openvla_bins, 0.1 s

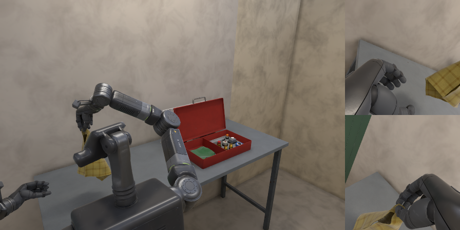R -393 63 1038, -15 90 40, -77 -36 52, 0, tips 17 44 122, 21 58 125, 4 57 125, -13 52 122, -27 54 109. L -533 312 985, 80 6 60, 57 27 -78, 45, tips 15 -17 124, 21 -77 125, 4 -77 125, -12 -78 122, -27 -79 109. Base. Camera 782, -1 -94 -34

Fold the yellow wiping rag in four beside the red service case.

128 128 128 128 128 128 0 128 128 128 128 128 128 128 128 128 128 128 128 128 128 128 128 128 128 128 128 128 120 128 128 128 128 128 128 128 128 128 128 128 128 128 128 128 128 128 128
